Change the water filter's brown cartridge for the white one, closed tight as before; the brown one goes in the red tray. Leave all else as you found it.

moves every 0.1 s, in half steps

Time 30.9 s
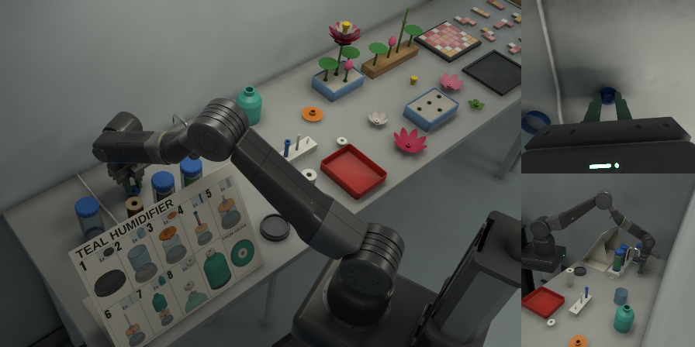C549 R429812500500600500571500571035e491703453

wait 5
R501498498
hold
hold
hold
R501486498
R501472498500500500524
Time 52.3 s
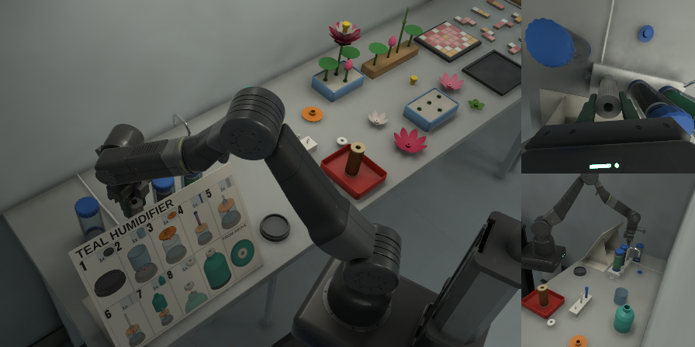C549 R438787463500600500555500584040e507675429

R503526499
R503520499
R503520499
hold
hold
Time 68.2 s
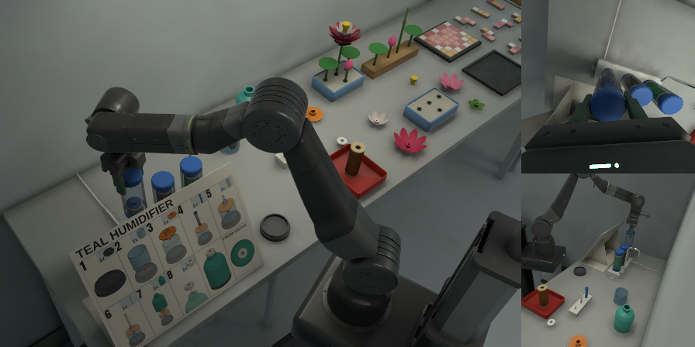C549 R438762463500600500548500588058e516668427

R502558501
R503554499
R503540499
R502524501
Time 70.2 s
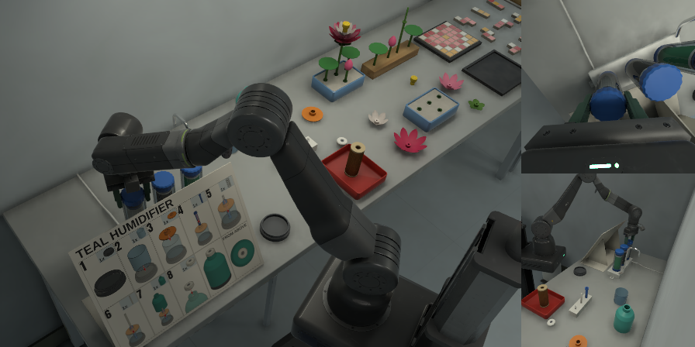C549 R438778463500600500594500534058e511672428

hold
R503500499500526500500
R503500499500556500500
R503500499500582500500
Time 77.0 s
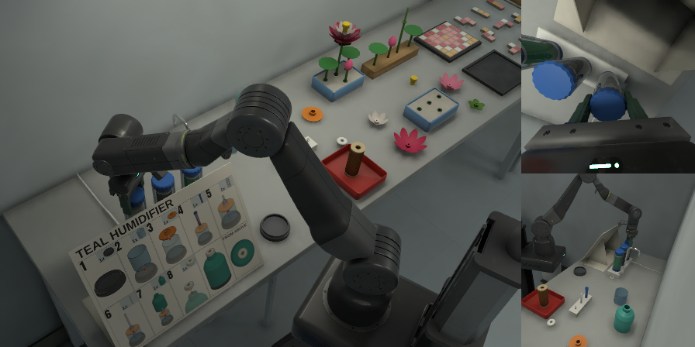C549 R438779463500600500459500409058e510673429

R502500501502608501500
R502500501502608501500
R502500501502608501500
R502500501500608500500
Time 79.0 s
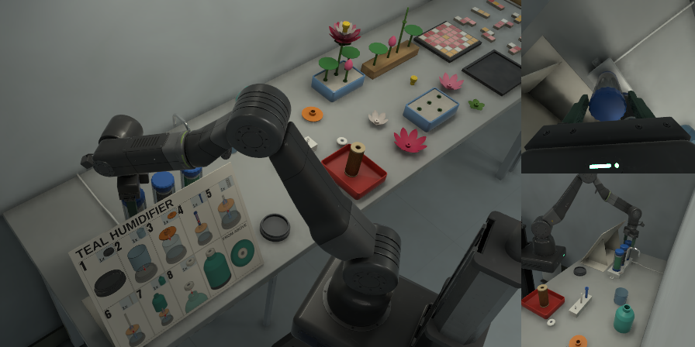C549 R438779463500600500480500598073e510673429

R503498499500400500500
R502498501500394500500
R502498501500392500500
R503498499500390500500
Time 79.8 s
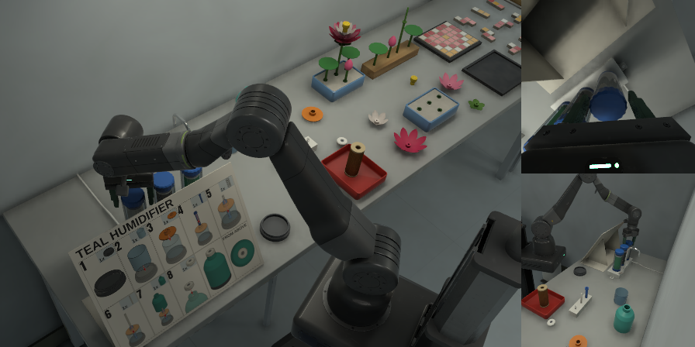C549 R438779463500600500403500477073e510673429

R502498501500390500500
R503498499500392500500
R503498499500392500500
R503498499500392500500
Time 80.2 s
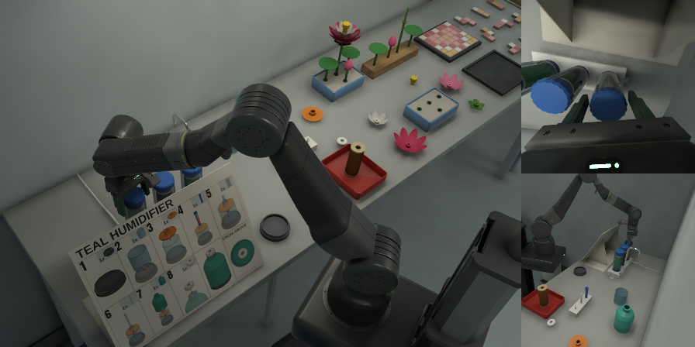C549 R438779463500600500451500413073e510673429

R502498501500392500500
R502498501500390500500
R503498499500390500500
R503498499500392500500
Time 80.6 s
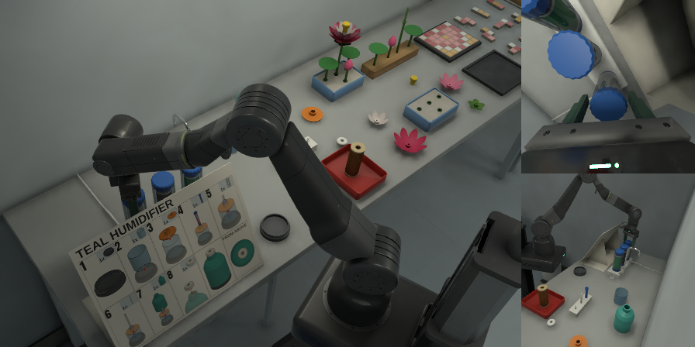C549 R438779463500600500521500402073e510673429

R503498499502392501500
R502500501502390501500
R502498501500396500460
R502498501500426500460
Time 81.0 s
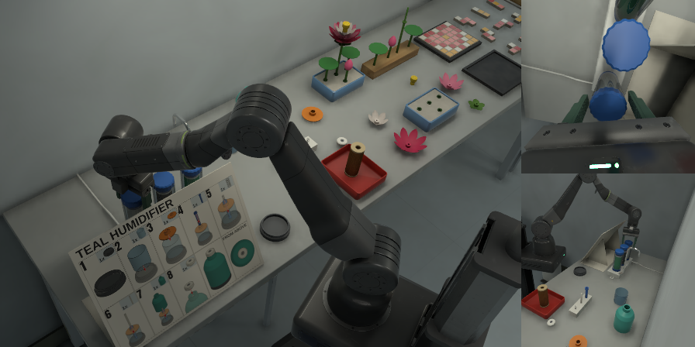C549 R438779463500600500590500456073e510673429

R503498499500458500460
R503498499500482500500
hold
R503500499500500500460
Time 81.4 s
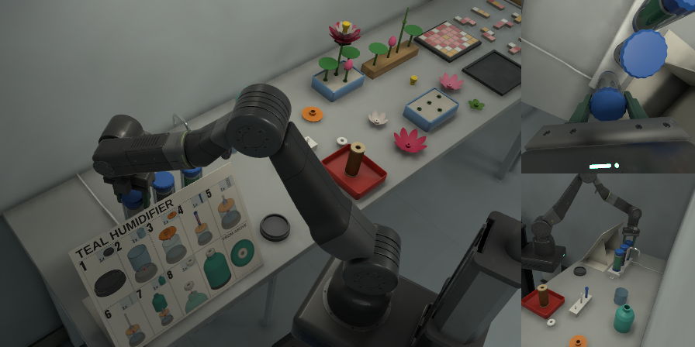C549 R438779463500600500597500474058e510673429

R503500499500500500490
R503500499500500500490
R503500499500500500490
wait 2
R503500499500528500500
R503500499500558500500
R503500499500580500500
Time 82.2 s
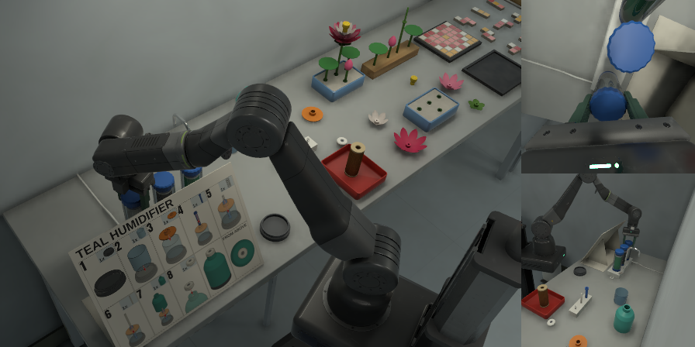C549 R438779463500600500585500448058e510673429

R502500501500596500500
R502500501500604500500
R502500501500604500500
R502500501500604500500
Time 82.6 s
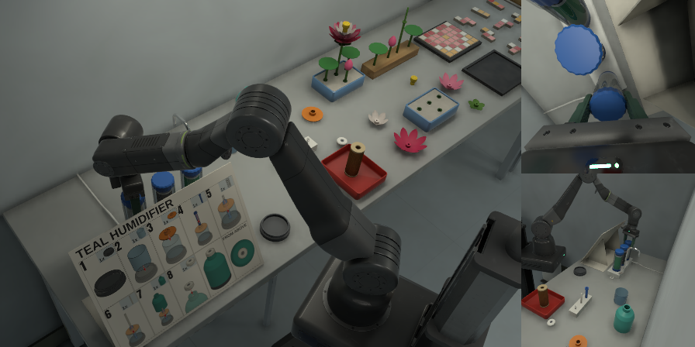C549 R438779463500600500525500403058e510673429

R502500501500606500500
R502500501500606500500
R502500501500606500500
R502500501500606500500
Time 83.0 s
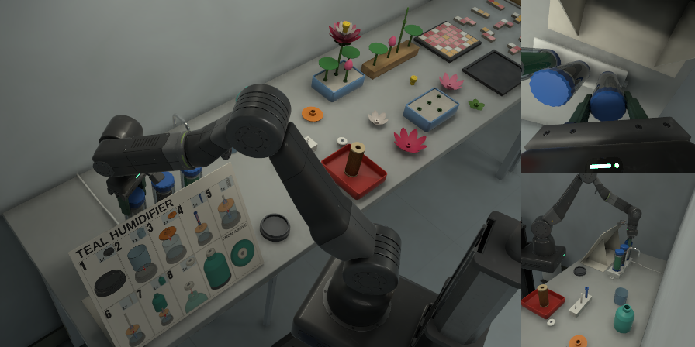C549 R438780463500600500448500415058e510673429

R502500501500606500500
R502500501500604500500
R502500501500604500500
R502500501500606500500
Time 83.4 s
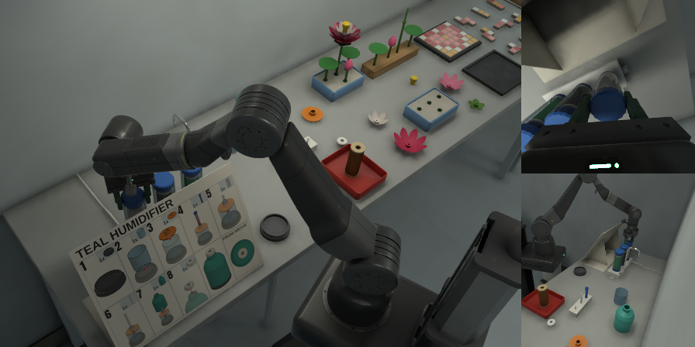C549 R438780463500600500403500477058e510673429

R502500501500606500500
R502500501500606500500
R502500501500602500500
R504500502500588500500
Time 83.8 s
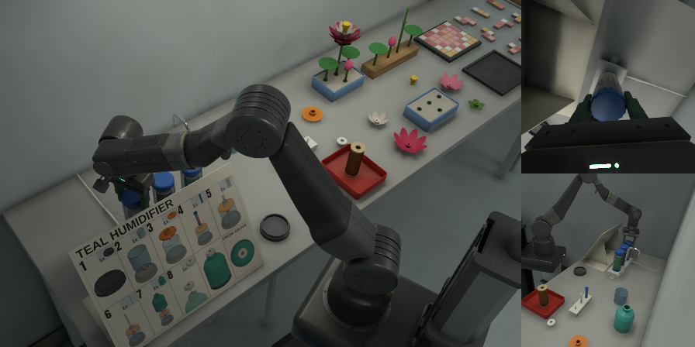C549 R438780463500600500414500551058e510673429

R504500502500574500500
R504500502500562500500
R502500501500554500500
R502500501500546500500
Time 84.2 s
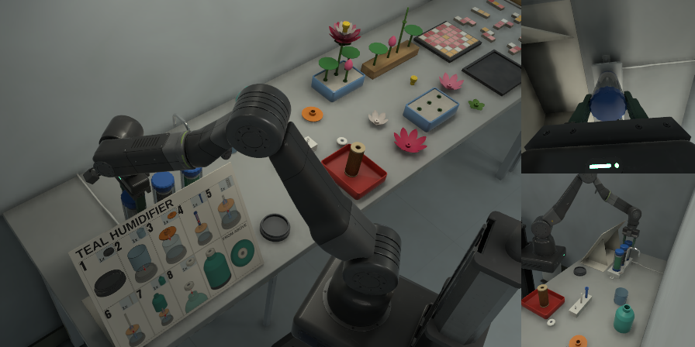C549 R438780463500600500440500580058e510673429

R502500501500538500500
R500500500500524500500
hold
hold
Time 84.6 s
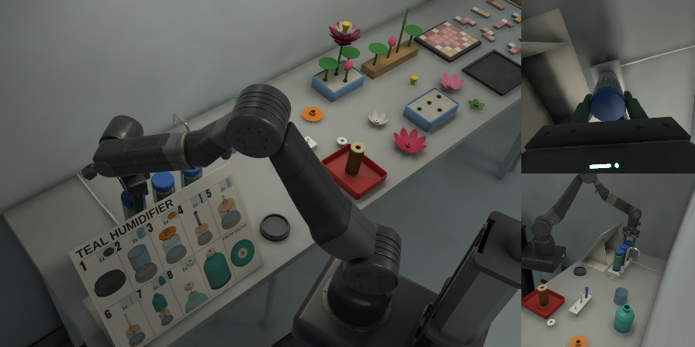C549 R438780463500600500450500587058e510673429

R500500500500504500518
hold
hold
hold
R503498499
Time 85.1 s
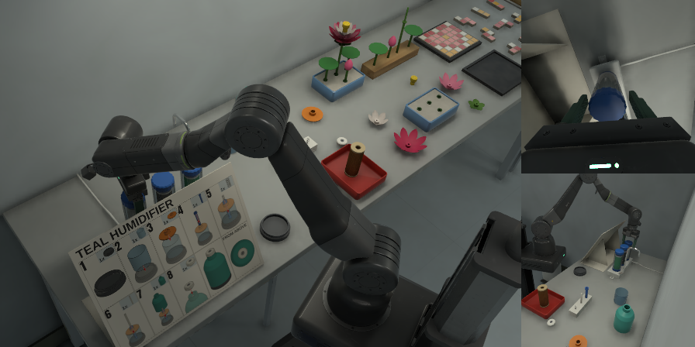C549 R438780463500600500452500587076e510673429

hold
R503496499
R503486499
R503468499500500500534
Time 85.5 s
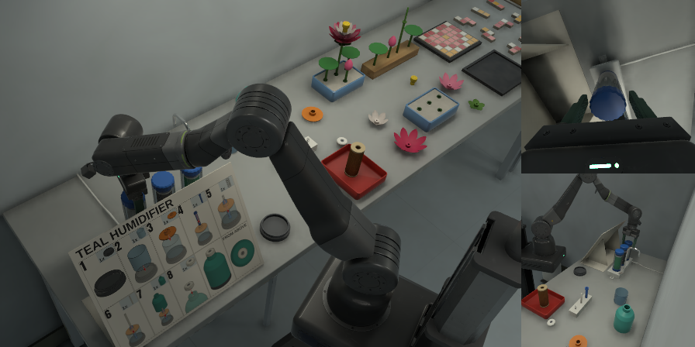C549 R438778463500600500452500588076e510673429

R503440499
R502416501
R504400500
R508392497
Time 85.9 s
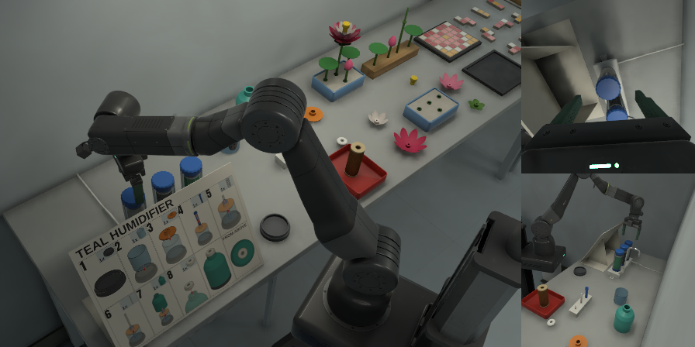C549 R439760463500600500452500588109e516668427

R517390493
R528394490500498500500
R546410485
R560430479
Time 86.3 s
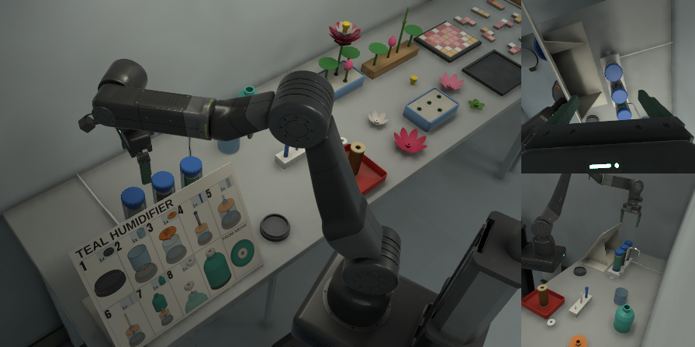C549 R444740461500600500451500587110e527661424

R561468478
R550502481
R530520491
R513520496
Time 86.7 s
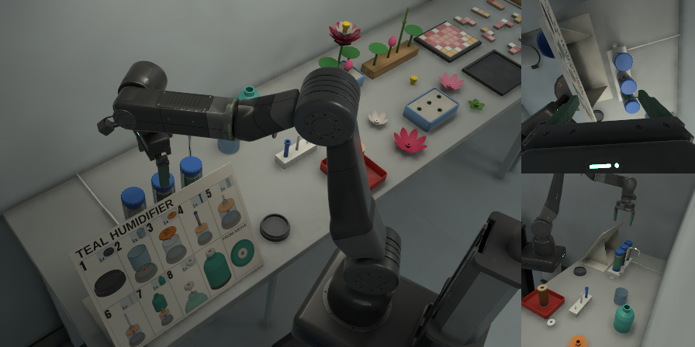C549 R455739457500600500451500587110e537656421

R504514500500498500500
R503504499
R503498499500500500500
hold
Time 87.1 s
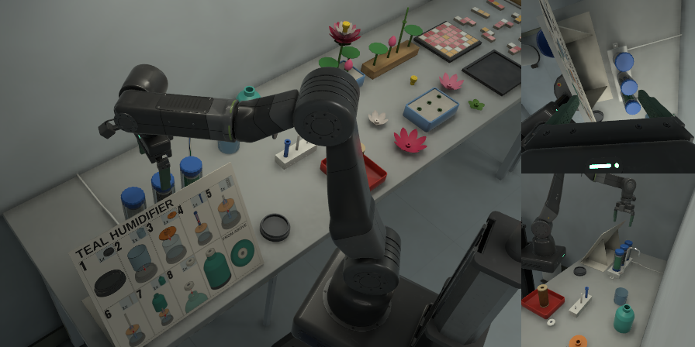C549 R455740457500600500451500587110e537656421

hold
hold
hold
hold
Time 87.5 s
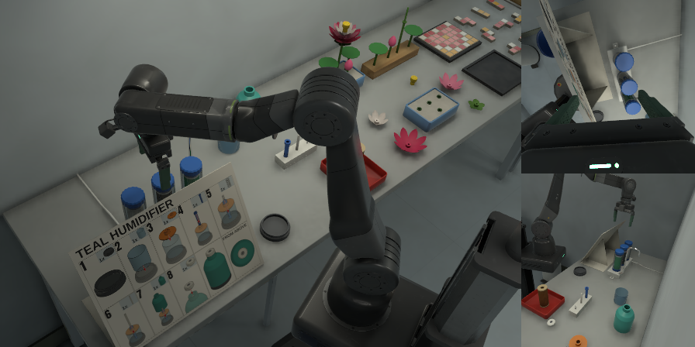C549 R455740457500600500451500587110e537656421

hold
hold
hold
hold
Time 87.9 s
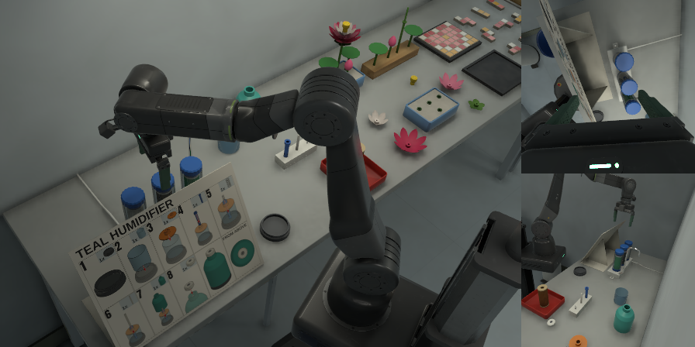C549 R455740457500600500451500587110e537656421

done
